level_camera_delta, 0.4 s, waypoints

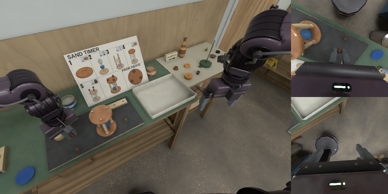R 266 400 310, 0 100 0, 99 0 15, 110. L -311 527 251, 0 100 0, -65 0 -76, 16. Base. Camera 635, 0 75 66, 100 0 0

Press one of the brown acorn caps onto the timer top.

R501500500500500500500 L551436555500527500485 B500500500
